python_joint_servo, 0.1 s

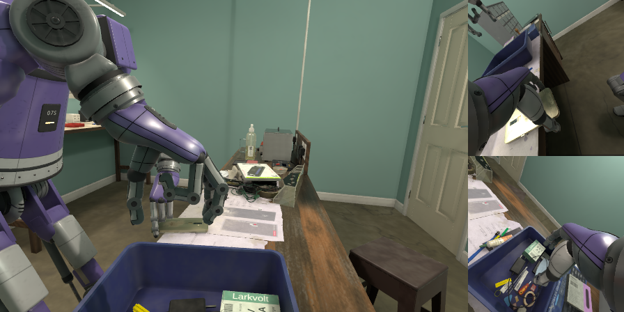R joints 47 62 -23 118 58 -68 17, 481 -265 192, 0 0 -100, 94 34 0, 72, tips 15 3 125, 24 91 126, 7 90 125, -10 40 66. L joints 35 40 -51 118 47 -56 -22, 315 37 9, 0 -2 -100, -27 96 -2, 58, tips 15 3 125, 15 -96 126, 6 -44 74, -10 -40 66. Torso joints 454. Base. Camera 598 -549 329, -15 97 -20, 99 16 5
right.servo_j([0.819, 1.081, -0.410, 2.061, 1.004, -1.194, 0.304])
right.gripper.move(0.072)
right.move_thumb(0.015, 0.003, 0.125)
right.move_index(0.024, 0.091, 0.126)
right.move_middle(0.007, 0.090, 0.125)
right.move_ring(-0.010, 0.040, 0.066)
left.servo_j([0.611, 0.698, -0.891, 2.066, 0.823, -0.985, -0.388])
left.gripper.move(0.058)
left.move_thumb(0.015, 0.003, 0.125)
left.move_index(0.015, -0.096, 0.126)
left.move_middle(0.006, -0.044, 0.074)
left.move_ring(-0.010, -0.040, 0.066)
torso.move(0.454)
base.move(0.000, 0.000, 0.000)

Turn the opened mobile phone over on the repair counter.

right.move_index(0.024, 0.090, 0.126)
left.gripper.move(0.051)
left.move_thumb(0.015, -0.002, 0.125)
left.move_index(0.015, -0.091, 0.125)
